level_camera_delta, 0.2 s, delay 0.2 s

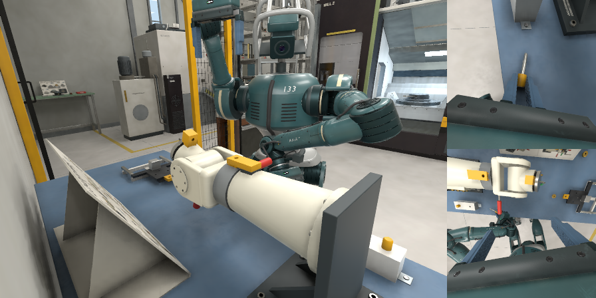R -13 -47 650, 0 100 0, -86 0 50, 110. L 192 398 607, 22 79 -58, -94 0 -35, 16. Base. Camera 417, -1 32 95, 100 4 0

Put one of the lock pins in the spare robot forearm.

R500500500 L522469483516495512484 B500500500
